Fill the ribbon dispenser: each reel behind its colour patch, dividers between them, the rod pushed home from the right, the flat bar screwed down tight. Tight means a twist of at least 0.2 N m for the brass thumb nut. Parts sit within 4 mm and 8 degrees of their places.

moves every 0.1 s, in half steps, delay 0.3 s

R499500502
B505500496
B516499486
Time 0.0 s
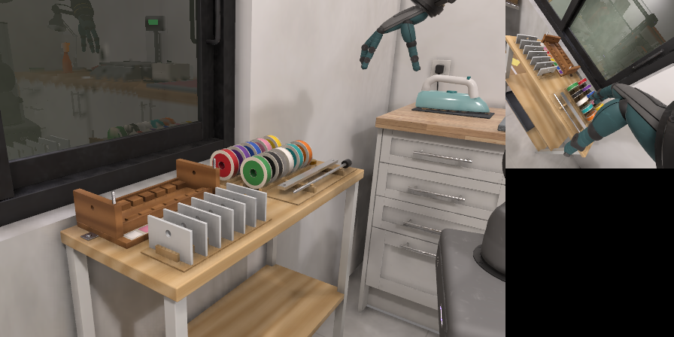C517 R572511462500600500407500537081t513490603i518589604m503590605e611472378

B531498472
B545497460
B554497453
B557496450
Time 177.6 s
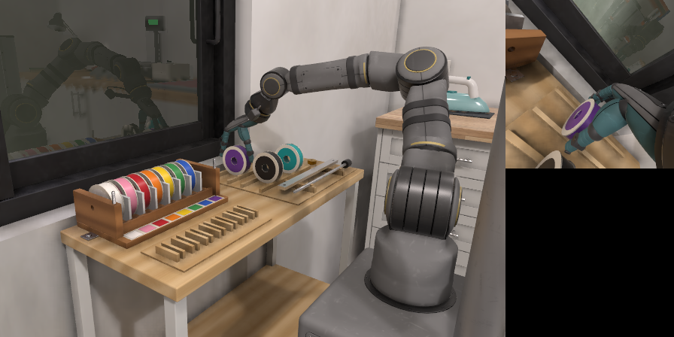C517 R494571503500600500419500559081t513492604i517584606m503587605e584515450

hold
Rt500506500i500498499m500494500
Rt500499500m500494500
Rt500506501i500496501m500498500
Rt500514502i500492502m501497501
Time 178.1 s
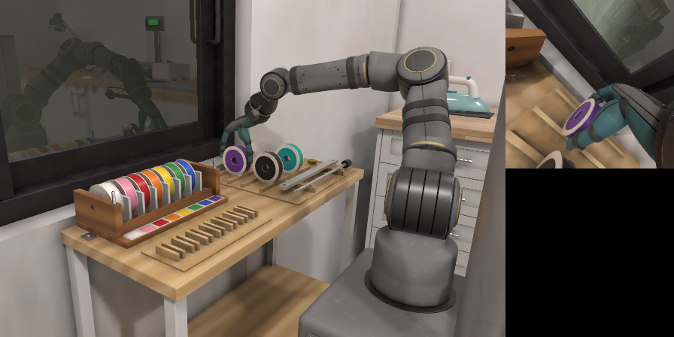C517 R494571503500600500419500559073t513497604i518582605m503582605e584515450

Rt500519501i500490502m501496501
Rm500494500
R499486502
R499464502
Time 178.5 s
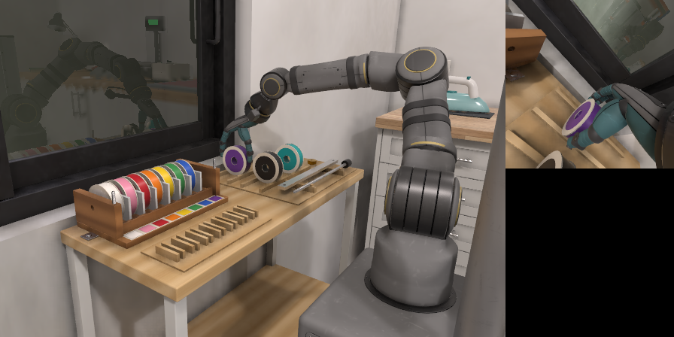C517 R494571503500600500419500559071t513498605i518581605m503581605e584515450

R499430502
R498398499
R490386484502500504500
R474396456507500511500
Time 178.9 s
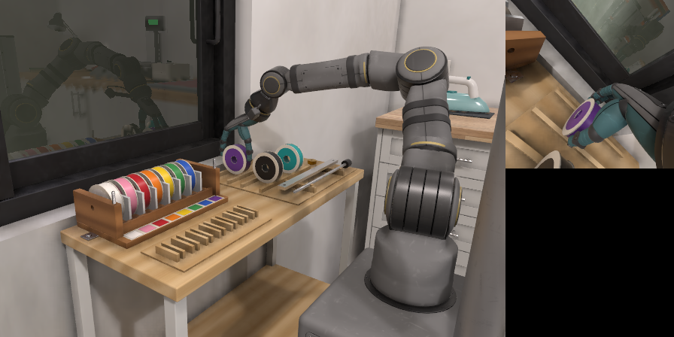C517 R494569503500600500419500559069t513499605i518581606m503581605e584515450

R455424428512500517500
R440456403517500521500e506456438
R431480388518500525500
R427494380520500526500
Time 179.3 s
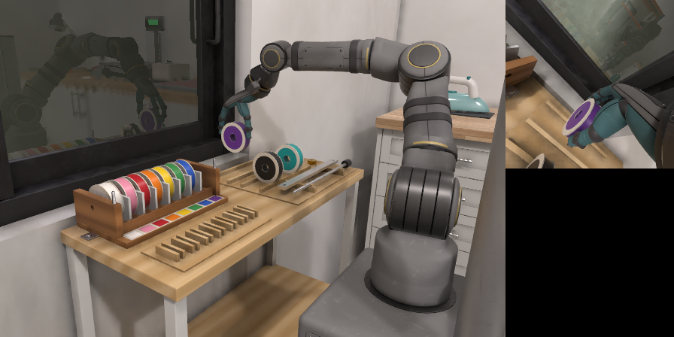C517 R493554501498600501419498559069t513499605i518581606m503581605e584512447

R426502379519500528500
R429506381517500527500
R436518397515498523500
R452532423510498516500
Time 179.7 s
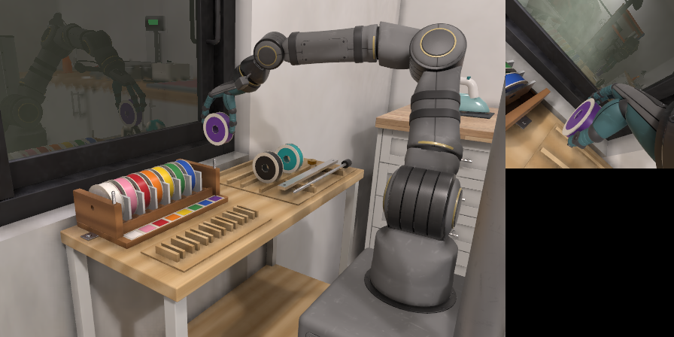C517 R483548485486598511421482558069t513499605i518581606m503581605e584505436

R469538449505498509500
R484528475
R493516489500500503500
hold
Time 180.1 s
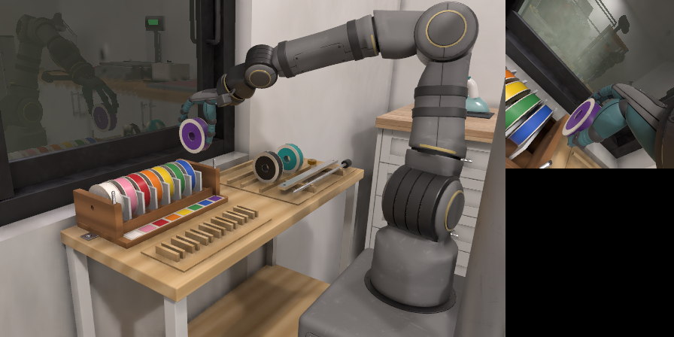C517 R472549469473594520424466555069t513499605i518581606m503581605e578497419

R500500500t502516501i499490501
hold
hold
hold
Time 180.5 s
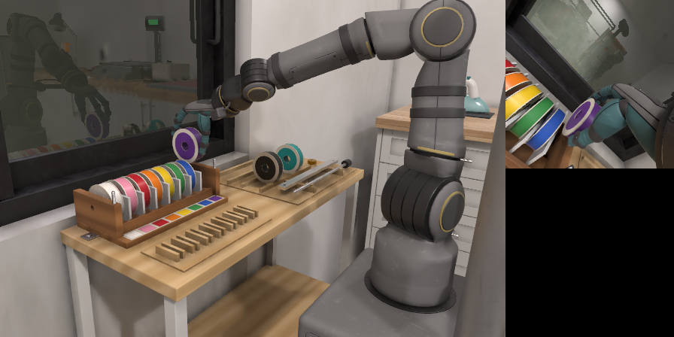C517 R470553465471593521424464555069t513499605i518581606m503581605e575496415

hold
R500502503499498502500t499516500
R502506504499496502500
R502510504
R502512504500496500500
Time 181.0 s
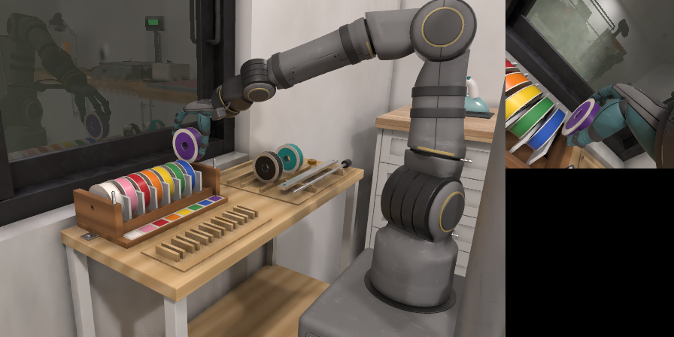C517 R470553465471593521425464555069t514499605i517581606m503581605e575496415

R499518502
R500526500
R500538500
R499548502
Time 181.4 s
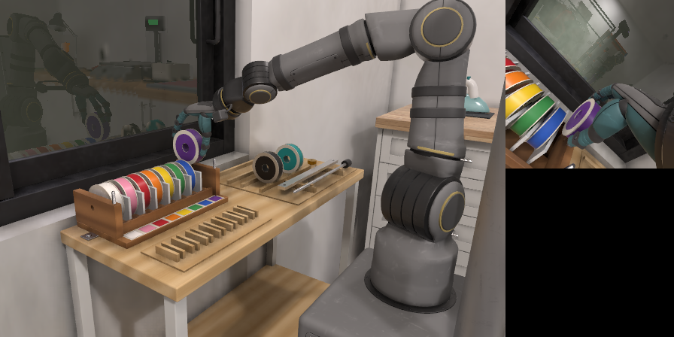C517 R471554465470593520424464554069t513499605i517581606m503581605e575496415

R500550503
R500546503
R502540501
R503536500e476502491
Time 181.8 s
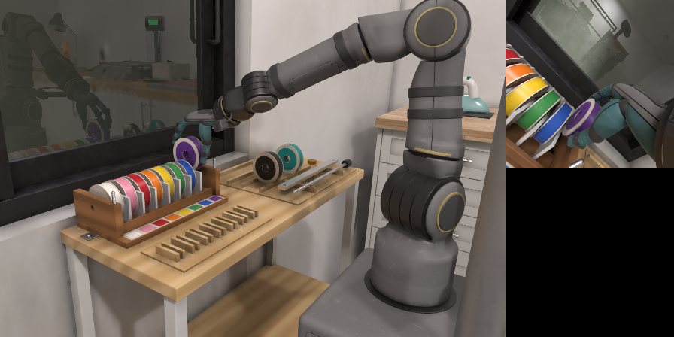C517 R470559465470593520423464553069t513499605i517581606m503581605e572496412

R502534501
R500530500e472492490
Re473496492
hold
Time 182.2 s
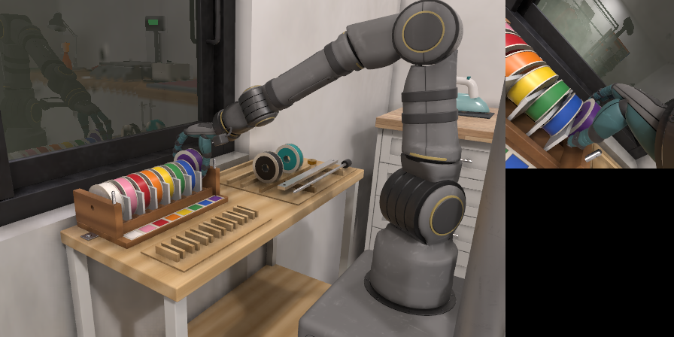C517 R471565466470593520423464553069t513499605i517581606m503581605e568497410

hold
hold
hold
hold
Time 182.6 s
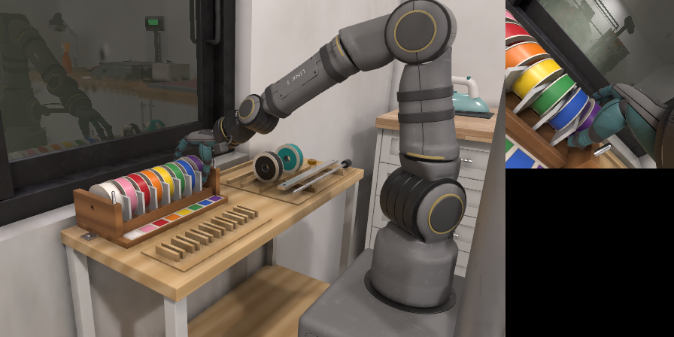C517 R471569466470593520423464553069t513499605i517581606m503581605e564496409

hold
Rt500510501i500495501m500496501
R502498501t500502500i500499500m500499500
R502496501t500499500i500501500m500501500
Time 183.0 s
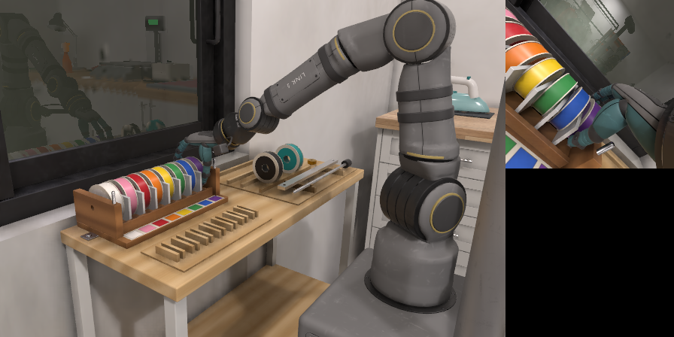C517 R471569465470593520423464553069t513499605i517581606m503581605e564496408

R500494503t500499500i500501500m500502500
R500488503t500498500i500502500m500502500
R500480503t500498500i500502500m500503500
R500474503t500497500i500502500m500503500e521498506
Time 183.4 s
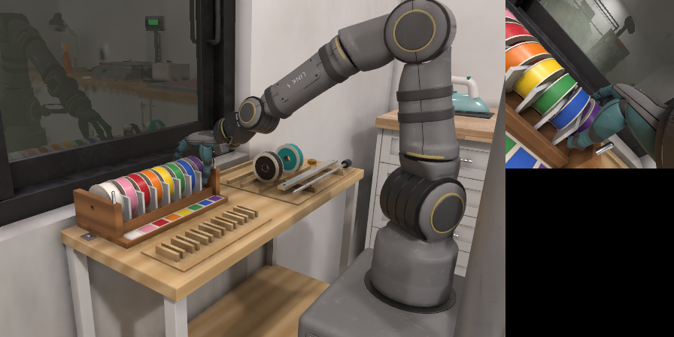C517 R471569465470593520423464553073t513497604i517582606m503582605e564496408

R500468500e525500507
R500462500i500499500
R498450499t500499500i500499500
R500448497i500501500
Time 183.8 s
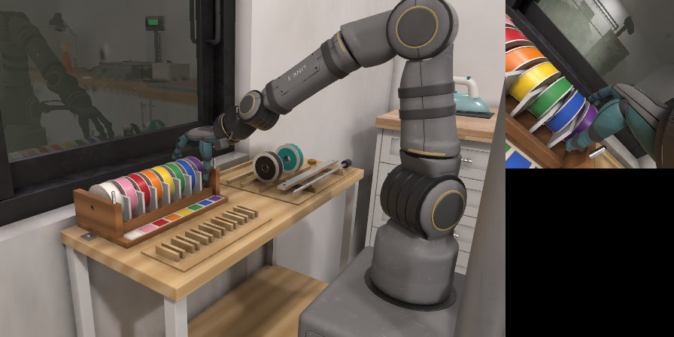C517 R471567466470593520423464553079t513494604i517585606m503586605e565495409

R500452497
R501456498e529502515
R500462500m501500500
hold
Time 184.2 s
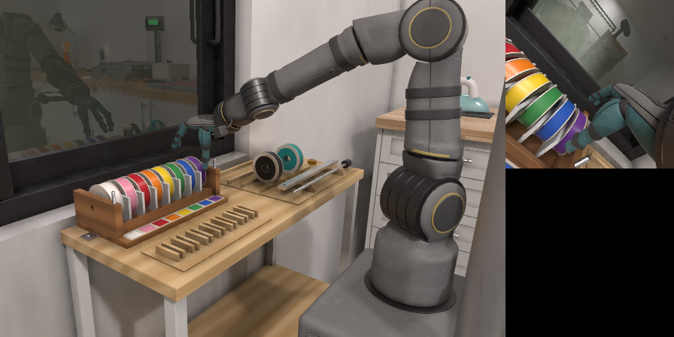C517 R471560466470593521424463553081t513493604i517585605m503586605e570496411

R500488500i500501500
hold
hold
hold
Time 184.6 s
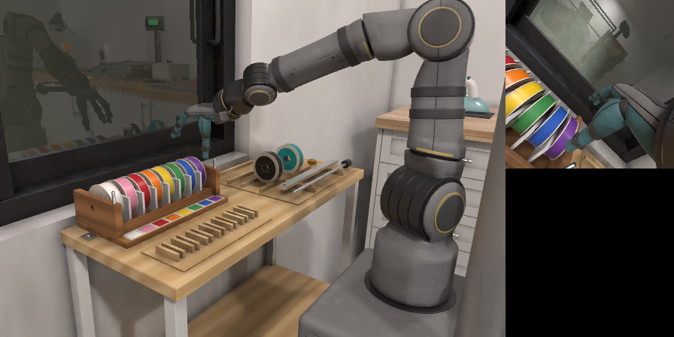C517 R471554466470593520423464553081t513493604i517586605m504586605e574496413

R524500512499500502500t500503500i500499500m500498500
R552500521497498503500t500509500i500494500m500492500
R588498534496496505500t500512500i500491500m500488500
R613498545496494505500t500511500i500492499m500488500
R629500550496494505500t500512500i500492499m500488500
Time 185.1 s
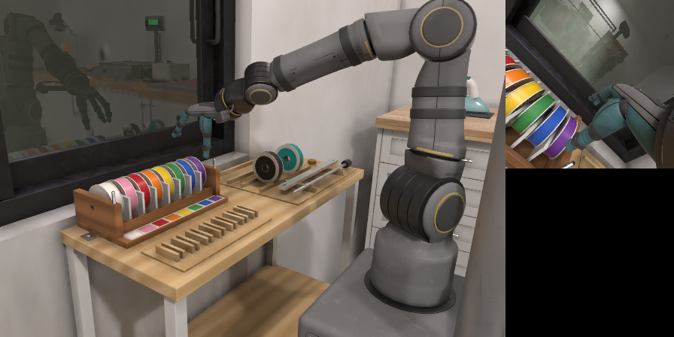C517 R472554466470593520423464553077t513495605i517584606m504585605e575496413

R637502553496494505500t500513500i500490500m500488500
R638502552495492506500t500512500i500488500m500488500e665614556
R638502552495492506500t500511500i500488500m500488500e656636548
R638504552495492506500t500510500i500488500m500495500e642650534
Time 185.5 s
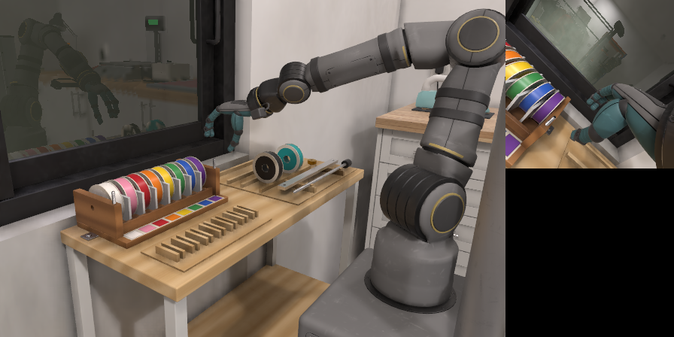C517 R489554473467593517423462552049t513509605i517573605m504570605e592501420

R638504552495492506500t500503500i501494500m500494500e618652515
R638504552496492505500t500504500i501494500e593638495
R638502552496492505500t500503499i500497499m500497499e570608474
R637500553496492505500t500501500i500497500m500498500e551580462
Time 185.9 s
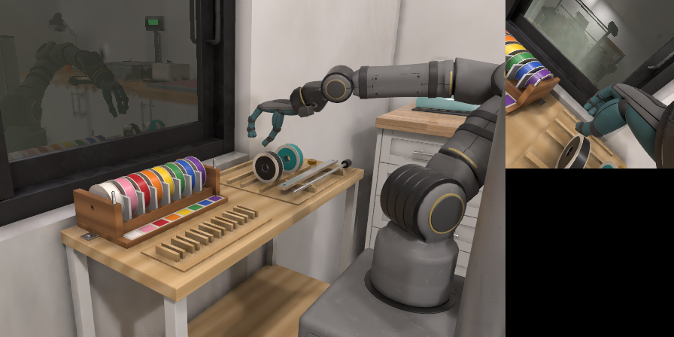C517 R511554481463592514423461550023t513522605i517558606m504558606e617519428

R637502553495492506500t500503499i500497499m500498499e536552455
R637504553495492506500t501508498i500494499m500497499e525532456
R632512550498494506500t500501500i500501500m499500500e516516461
R606544541499494504500t500498501i500502501e510504465
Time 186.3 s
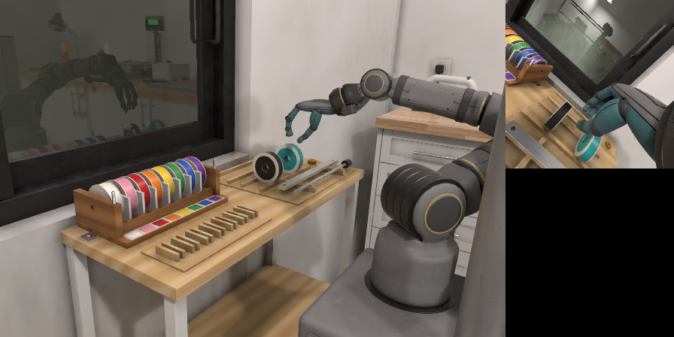C517 R532554489459591510422459547017t513525604i518554605m504554605e630538426

R573576528m500501501e505496471
R539592516e502496481
R517586508e500492487
R506560502
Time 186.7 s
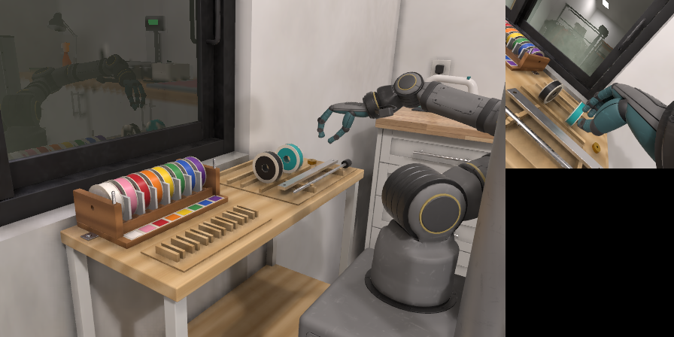C517 R552558497456589507422458545014t513526604i518553605m503553605e634543419

hold
hold
hold
hold
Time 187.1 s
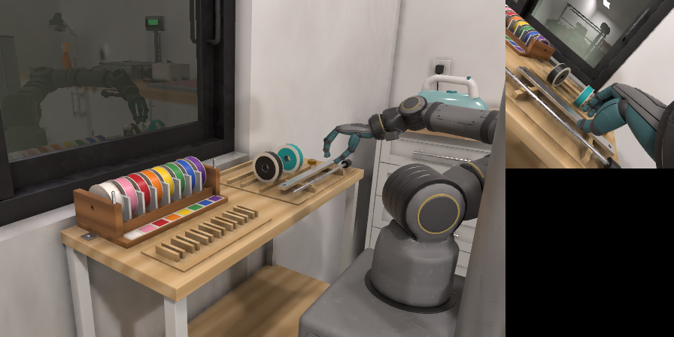C517 R555570498455589507421457545016t513525605i518553606m504553605e634542417

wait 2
R497516503e499496502
R497532503e497494503
R497544503500498500500e496490505
R499544502e495488503
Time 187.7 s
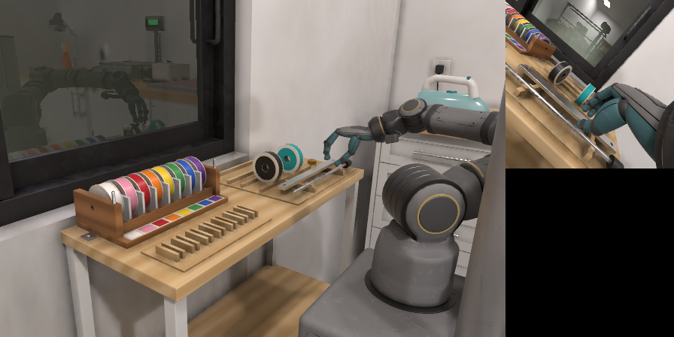C517 R555571498456589507421457545016t513525605i518553606m504553605e634542416

R499532502
hold
hold
hold
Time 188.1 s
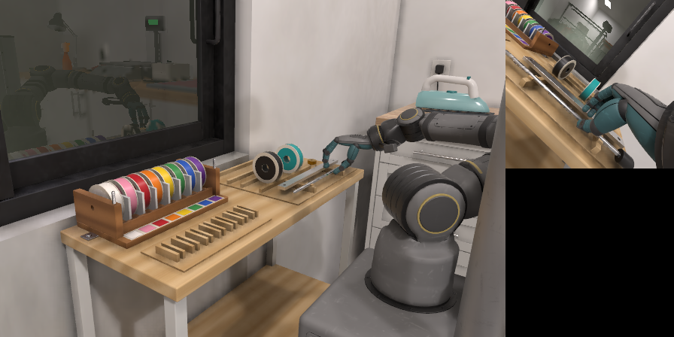C517 R555577498455589507421457544016t513525605i518553606m504553605e634541417

hold
R500502500t500504500i500496500m500497500
Rt500506500i500494500m500495500
Rt500506500i500493500m500494500
R500500500t500506500i500493500m500494500
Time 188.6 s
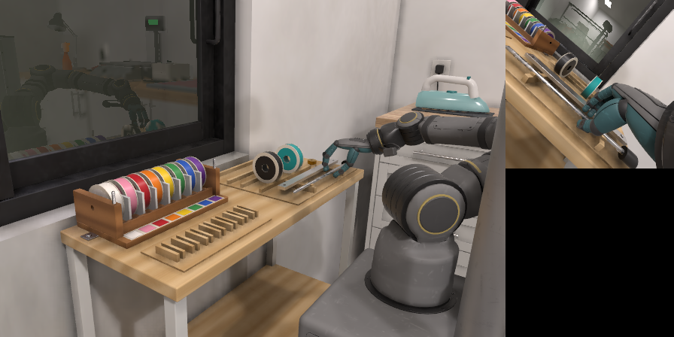C517 R555578498456589507421457544014t513526605i518553606m504553606e633540417

Rt500501500i500498500m500494500
Rt500502499i500497498
Rt500507497i499492497m500498498
Rt501512496i499489496m500497497
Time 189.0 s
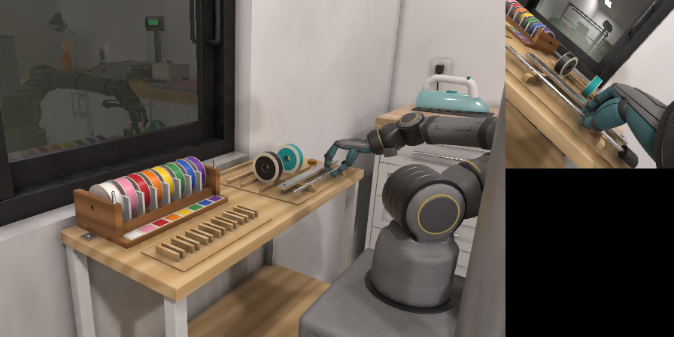C517 R555579498455589507421457544005t513530605i518548607m504547606e633540417

Rt501514495i499488496m500496497
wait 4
R497494500
R497488500
R498464499
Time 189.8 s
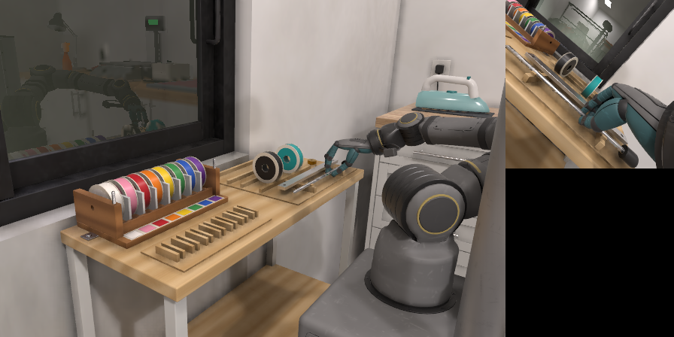C517 R555579498455589507421457544003t513532604i519548606m503546605e633540417

R499438502
R493404502498500499500
R482382506497502497500
R446396516492502491500
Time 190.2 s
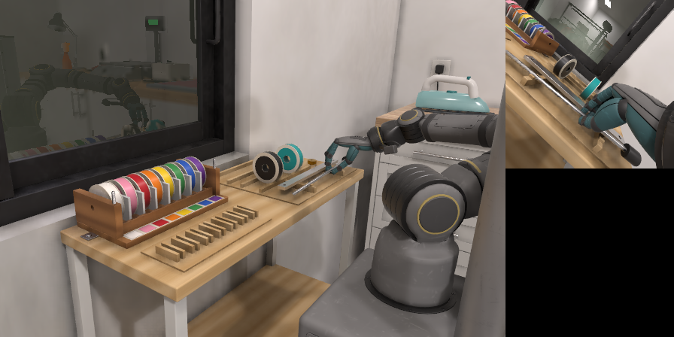C517 R555576498456589507421457544003t513531604i519547606m503546605e633539417

R408424526487502484500
R373458537483502479500
R358480543482504475500
R351492545480504474500
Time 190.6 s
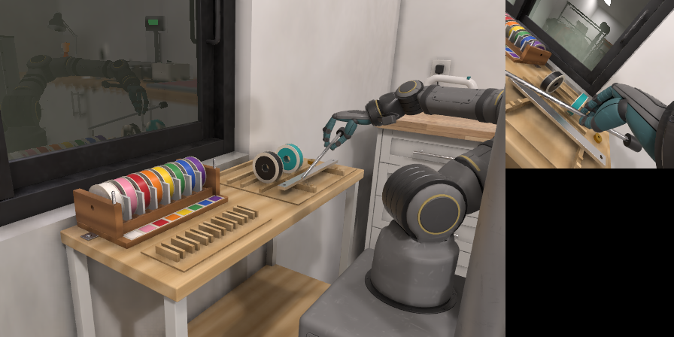C517 R550559500459591504420462546002t512532604i519546606m503546605e627528419

R348496545480506474500
R348496545481506472500
R351502545483506473500
R370528537485504477500
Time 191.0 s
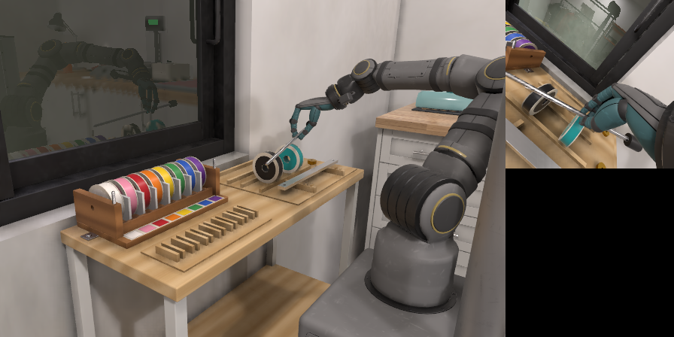C517 R531557505471595495417477550002t512532604i519546606m503546605e614518430

R398560528488504483500
R437580518
R467582509498502493500t504513496
R488560506
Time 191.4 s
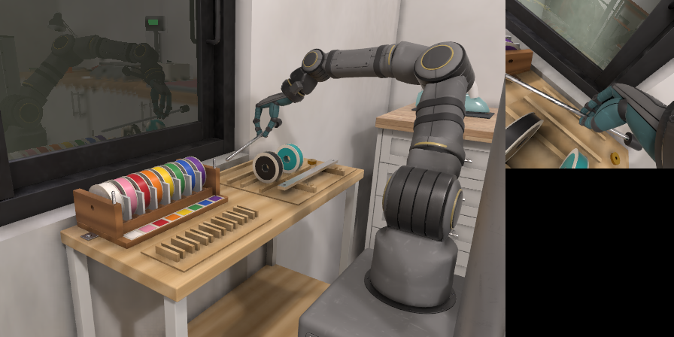C517 R509559511483598485416494554002t512532604i519546606m503546605e592513444

hold
R499514502
hold
hold
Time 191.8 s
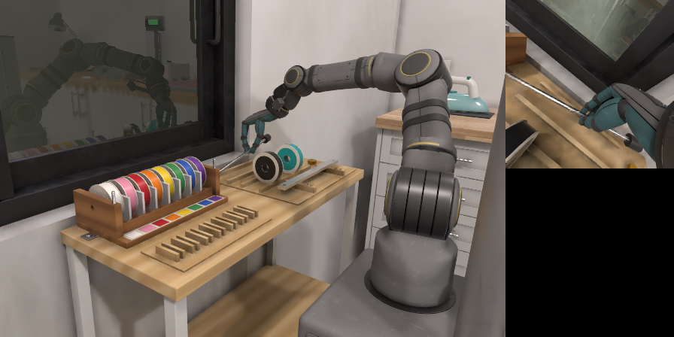C517 R503570513487598484416498555002t513532605i519546606m503546605e585517451

hold
hold
R500500500499502502500
R500500500499504502500
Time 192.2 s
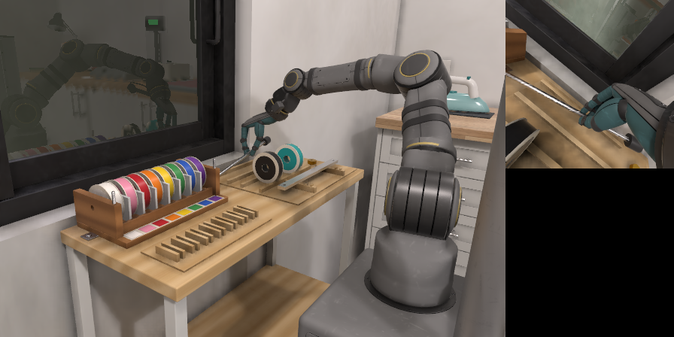C517 R503571513487598484416498555002t513532605i519546606m503546605e585517451

R500500500496506502500
R500500500495508503500
R500500500495508503500
R500502500493510505500
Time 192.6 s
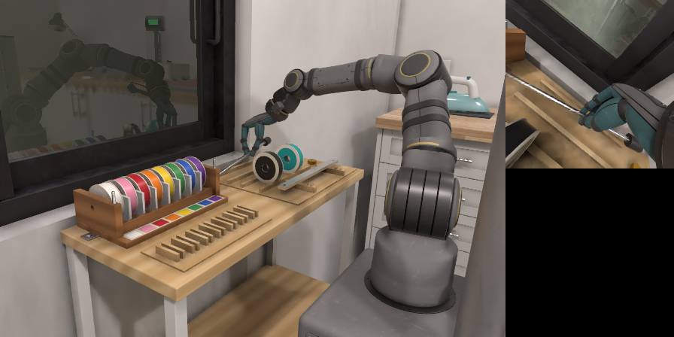C517 R503571513486598483417498556002t513532605i519546606m503546605e585517451

R500502500493510505500
R498502499492512504500
R498502499493512502500
R498500499495510503500
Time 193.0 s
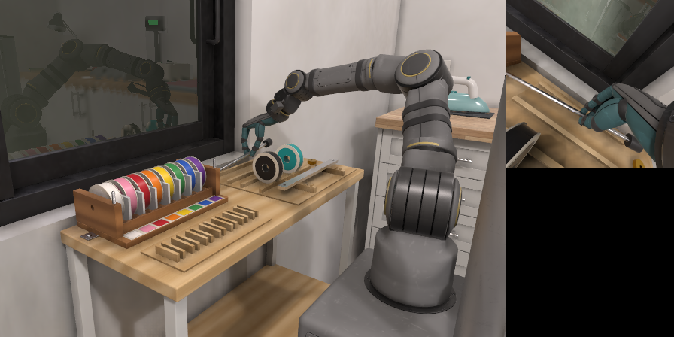C517 R503571513484597481420498559002t513532605i519546606m503546605e585517451

R498500499495508503500
hold
R500500500496504502500
hold
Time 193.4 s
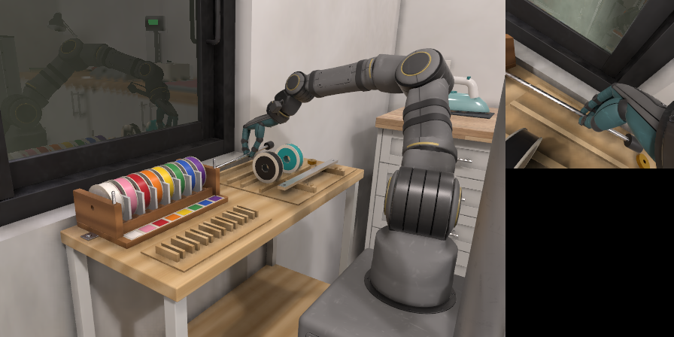C517 R503572512481596479423499564002t513532605i519546606m503546605e585516450

R500500500500502500500m501495497
hold
hold
hold
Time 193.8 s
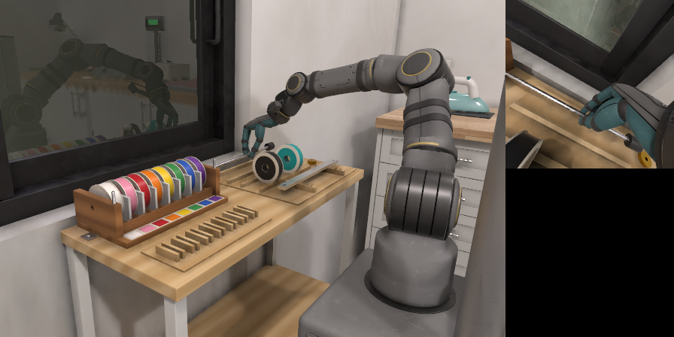C517 R503572512479595477425499566002t513532605i519546606m503546605e586516450

R503486497
R506476492
R506476492
R503484493
